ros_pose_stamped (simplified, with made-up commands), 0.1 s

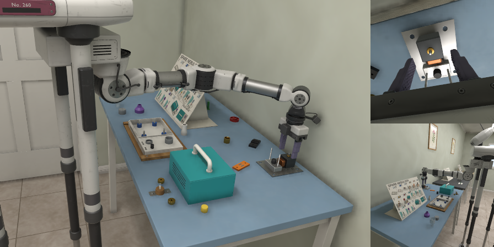R 843 -282 911, 0 0 -100, -18 -98 0, 64. Base. Camera -107 -986 1490, 50 76 -41, 85 -52 7
pose: {position: {x: 0.8433, y: -0.2824, z: 0.9106}, orientation: {x: -0.996, y: 0.092, z: -0.001, w: 0.001}}
gripper: {position: 0.0644}
base: {forward: 0.0000, left: 0.0000, turn_left: 0.000}

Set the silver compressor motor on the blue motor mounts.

pose: {position: {x: 0.8433, y: -0.2824, z: 0.8815}, orientation: {x: -0.996, y: 0.091, z: -0.001, w: 0.001}}
base: {forward: 0.0000, left: -0.0001, turn_left: 0.000}
